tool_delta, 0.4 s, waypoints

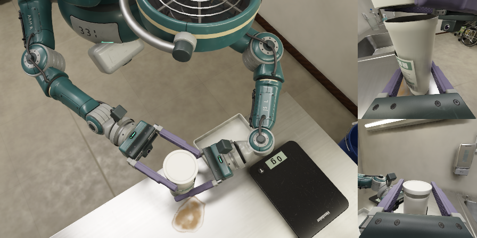R 10 537 150, 82 -13 -55, -56 0 -83, 73. L -10 660 147, -88 34 -34, -36 0 93, 62. Camera 736, 0 90 44, 100 0 0

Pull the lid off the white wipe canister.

R509499500500499501490 L504500497500499502490
